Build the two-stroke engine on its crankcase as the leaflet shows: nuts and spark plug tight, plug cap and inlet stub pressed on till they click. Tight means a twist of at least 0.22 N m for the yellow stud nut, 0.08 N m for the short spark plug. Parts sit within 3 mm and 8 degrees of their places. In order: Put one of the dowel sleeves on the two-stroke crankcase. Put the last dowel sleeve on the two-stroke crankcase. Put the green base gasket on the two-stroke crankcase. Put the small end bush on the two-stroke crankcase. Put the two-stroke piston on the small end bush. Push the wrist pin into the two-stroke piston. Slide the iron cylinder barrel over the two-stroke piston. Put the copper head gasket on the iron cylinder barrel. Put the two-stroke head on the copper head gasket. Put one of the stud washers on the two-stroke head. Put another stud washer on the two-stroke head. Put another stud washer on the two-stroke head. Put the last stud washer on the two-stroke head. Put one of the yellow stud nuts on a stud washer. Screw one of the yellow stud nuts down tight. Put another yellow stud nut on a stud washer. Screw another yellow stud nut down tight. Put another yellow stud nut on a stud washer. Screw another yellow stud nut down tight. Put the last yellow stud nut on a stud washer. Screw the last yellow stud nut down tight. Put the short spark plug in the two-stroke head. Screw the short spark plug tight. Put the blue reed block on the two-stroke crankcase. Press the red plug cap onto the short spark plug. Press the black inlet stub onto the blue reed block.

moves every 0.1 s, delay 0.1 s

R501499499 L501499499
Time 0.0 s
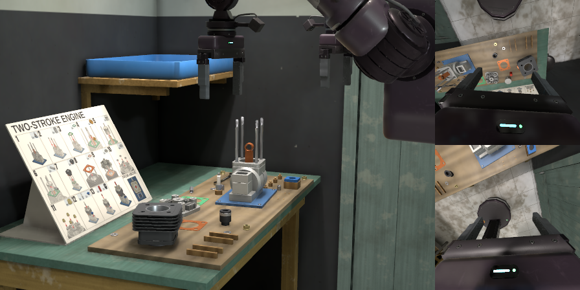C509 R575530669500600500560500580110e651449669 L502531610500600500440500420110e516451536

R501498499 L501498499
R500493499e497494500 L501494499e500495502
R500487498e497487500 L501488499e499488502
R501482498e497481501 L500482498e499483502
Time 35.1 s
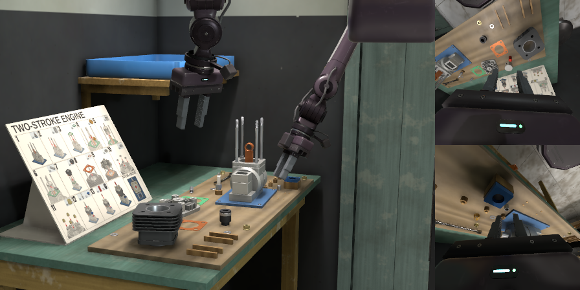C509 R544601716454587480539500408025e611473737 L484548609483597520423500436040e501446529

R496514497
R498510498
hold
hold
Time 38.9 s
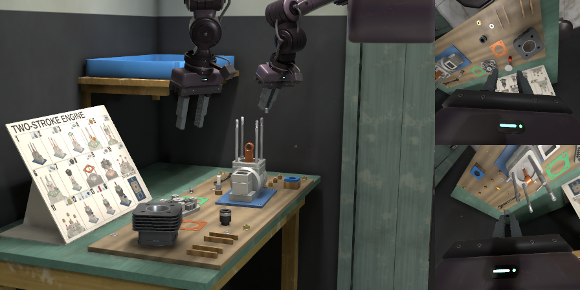C509 R532549710474587542414499449011e590461736 L484548609483597520423500436040e501446529

R493489493500517499500e453467476
R485491486500524499500e443467463
R478493480500531499500e439472451
R473495474501533499500e445479446
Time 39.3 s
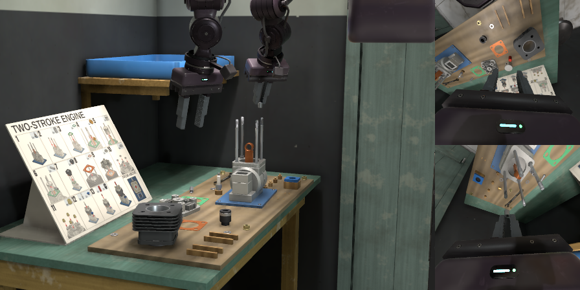C509 R527544707488587548403500475011e567445725 L484548609483597520423500436040e501446529

R472498472500531500500e455488446
R478501477500525500500e469495457
R486504484500517500500e479501468
R495509492499509501500e487501478
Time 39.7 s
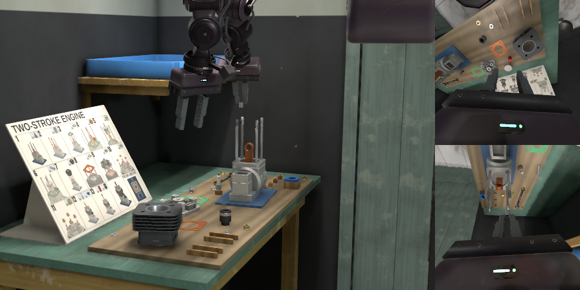C509 R515544696511586549402500521011e547439703 L483548609484597520423500436040e501446529

R500513499499503501500e492500485
R501512501500501500500
R501508500
R501505499
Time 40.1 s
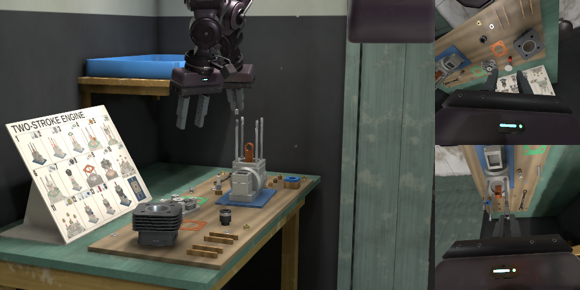C509 R513548694515586548405500530011e543439696 L484548609483597520423500436040e501446529

R501503500
hold
hold
hold
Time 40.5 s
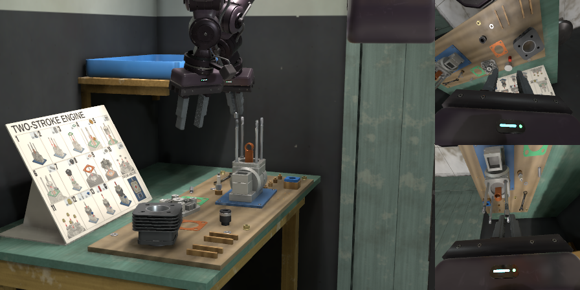C509 R513550693515586548404500530011e543440696 L484548609484597520423500436040e501446529

hold
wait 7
R502500502
hold
hold
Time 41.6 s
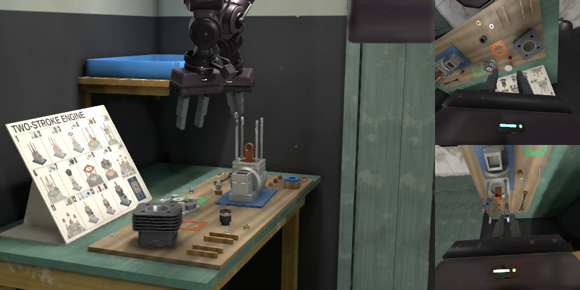C509 R513550694515586548404500530011e543440696 L484548609483597520423500436040e501446529

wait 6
R503500502
R503501504499500501500
R502504503
R502506502
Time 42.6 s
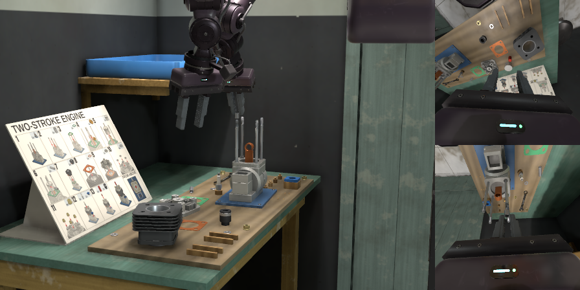C509 R513551695515587548404500530011e544440697 L484548609483597520423500436040e501446529

R502504501
hold
hold
R502512500
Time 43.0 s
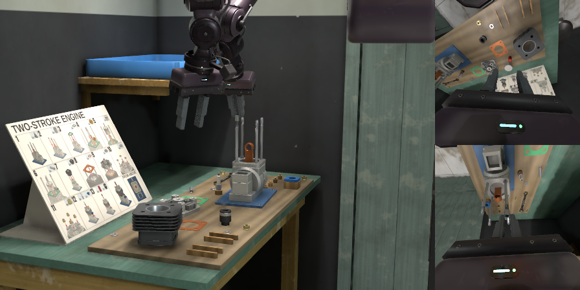C509 R514553695515587547404500530011e543441698 L484548609483597520423500436040e501446529

R502525500
R501532500
R501534500
R502534500
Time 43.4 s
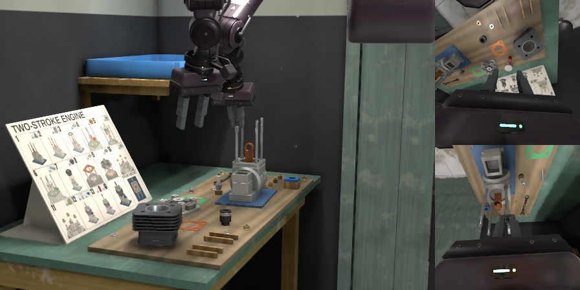C509 R514562695515587547405500530011e541448696 L484548609483597520423500436040e501446529

R502532500
R501529500
R501526500e499526494
R502518500e502523500
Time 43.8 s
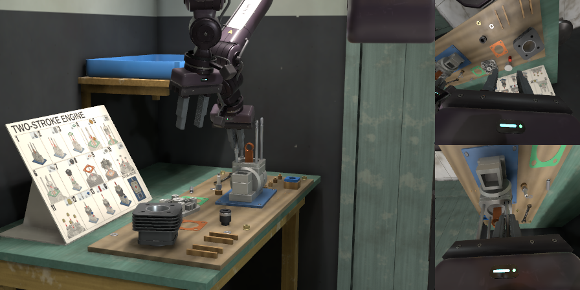C509 R513577695515587547404500530011e540460693 L484548609483597520423500436040e501446529

R502511501e502516501
hold
hold
R502499500
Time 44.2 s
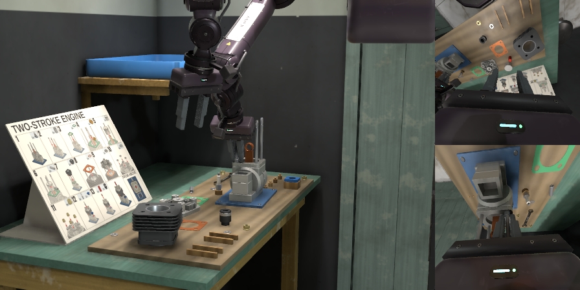C509 R514583695515587547404500530011e540466693 L484548609483597520423500436040e501446529

hold
R501500500500500500511
hold
hold
hold
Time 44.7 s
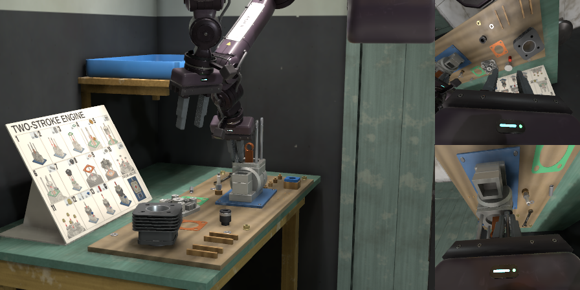C509 R513583695515587547404500530011e540466693 L484548609483597520423500436040e501446529

hold
hold
R499494491
R496488482
R495482482500501500500
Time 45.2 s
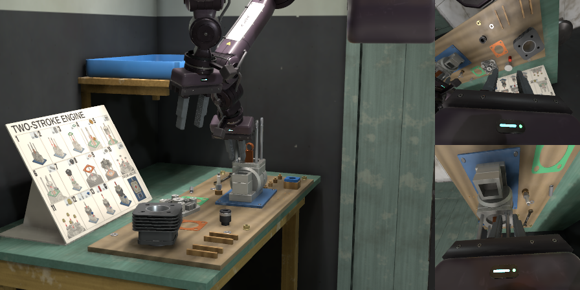C509 R513582693515587547404500529022e540466692 L484548609483597520423500436040e501446529

R495475485499503500500
R496465490499505500500
R496457494499506501500e499469501
R498453497498507501500e500458498
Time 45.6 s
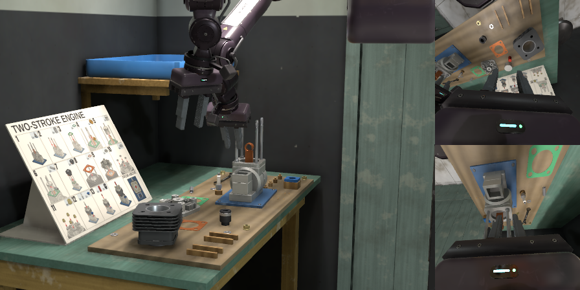C509 R510571686516587546406500533022e539460691 L484548609484597520423500436040e501446529

R502453501498508500500e504458501
R509458509498508500500e510465511
R515463518498508501500e515466517
R523469529498508501500e522469526
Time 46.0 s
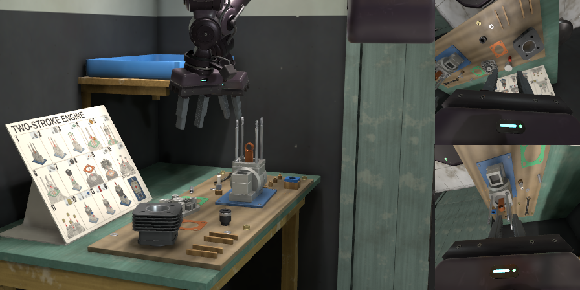C509 R511551687520589542410500544022e541442694 L484548609484597520423500436040e501446529

R530473538498508501500e529475534
R534476542498508501500
R535477543498509501500
R535479543498509500500
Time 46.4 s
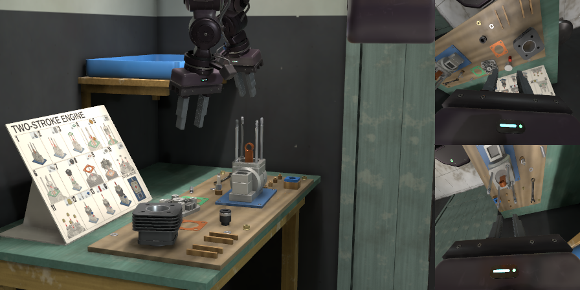C509 R520539700523590537415499553022e555429709 L484548609484597520423500436040e501446529

R534481544499508500500e541489528
R530488544499508501500e539494524
R526498545499509502500e535503522
R522510546499509501500e528515521
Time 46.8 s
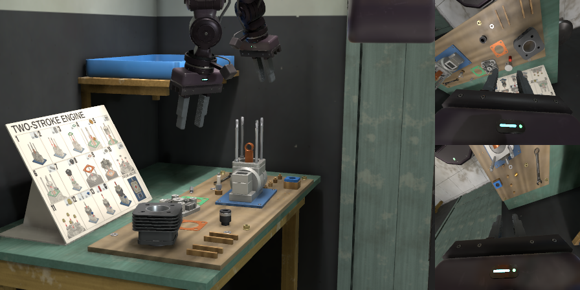C509 R537530722526592530424500565022e575424723 L484548609483597520423500436040e501446529

R517519545499508501500e521523519
R513525540499508501500e513524514
R510525534499507501500e505521509
R507520526500504501500e503519507
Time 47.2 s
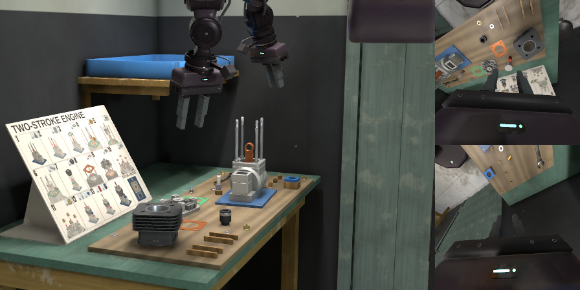C509 R544538742528593524434500575022e586433732 L484548609483597520423500436040e501446529

R504513517500503501500e504517506
R503506508
hold
hold
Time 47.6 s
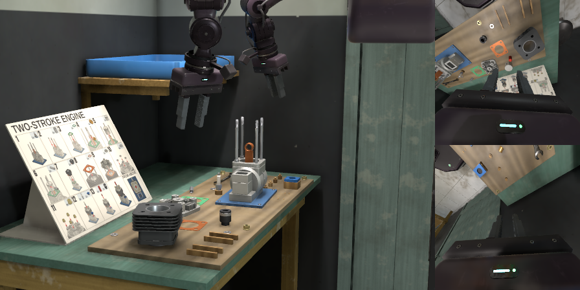C509 R547545751528593522438501578022e589439734 L484548609483597520423500436040e501446529

hold
hold
hold
R500499498
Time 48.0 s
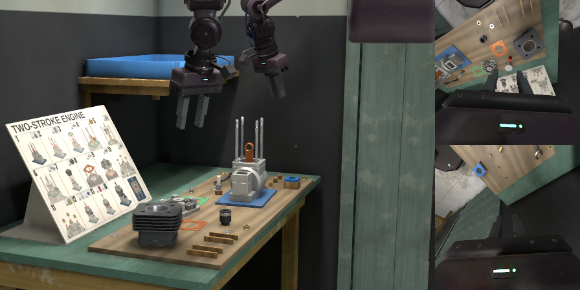C509 R546545751528593522438500578022e589439734 L484548609483597520423500436040e501446529

R499499497
hold
hold
hold
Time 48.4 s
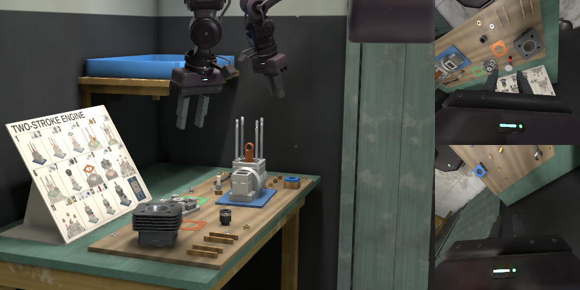C509 R546545750528593522438500578022e588439734 L484548609483597520423500436040e501446529

B501498500
B504488500
B508475500
B511467500
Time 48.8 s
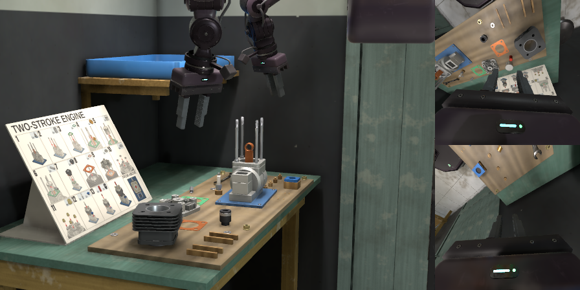C509 R546544752528593523438500578022e588439736 L484548611483596521423501436040e501446531

B511468500
B508476500
hold
hold
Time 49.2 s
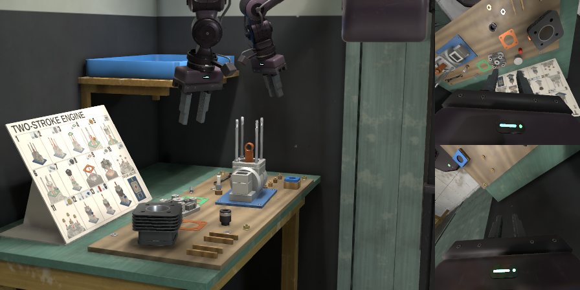C509 R546547770528594521438501578022e588439750 L484548629483597519423499436040e502446545

hold
hold
hold
R502504508
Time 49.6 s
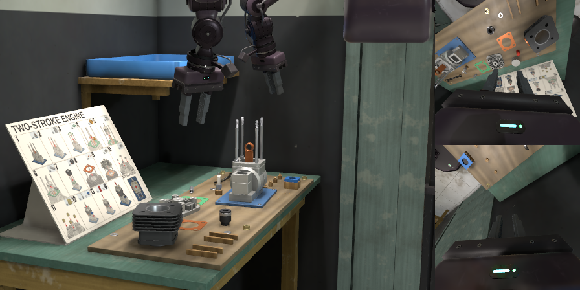C509 R546544764528593523437500578022e589439750 L484548623483596521424501435040e502446544

hold
hold
hold
hold
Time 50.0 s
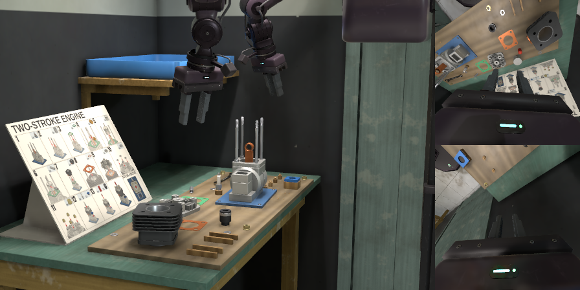C509 R546545767528594522438501578022e589439750 L484548626483597520423500436040e502446545

R501499497 L501500497
R500504500e495506499 L500504500e499505503
R500512501e496513499 L500512501e499513503
R501519500e496519499 L501519501e499520502
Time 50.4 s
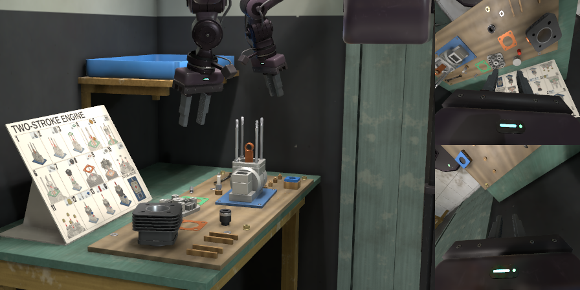C509 R546547766528593522438500578022e589440750 L484549625483597520424500436040e502447545

R501524499e495522499 L501524500e499523502
R501524498e495523499 L501525498e499523502
R501521498e496523499 L501522498e499522502
R501519499e497522499 L501520499e499522502
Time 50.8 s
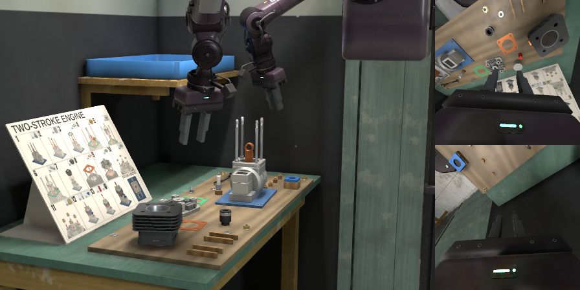C509 R546558766528593522438501578022e588450750 L484560625483597520423500436040e502456546

R501520499e497522499 L501520499e499522501
R501520499e496521499 L501520499e499521501
R501518499e497519499 L501518499e499519502
R501514499e498518499 L500514499e500517501
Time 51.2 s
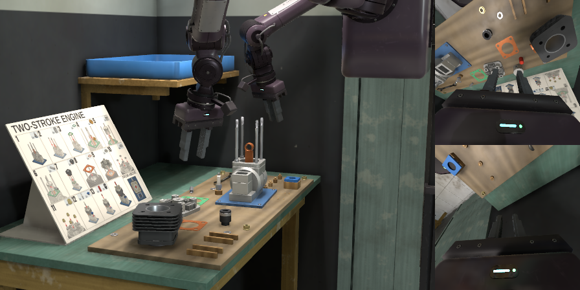C509 R546566766528593522438500578022e588459750 L484569625483597520423500436040e502466546

R501508499e499513499 L501508499e500513500
hold
hold
hold
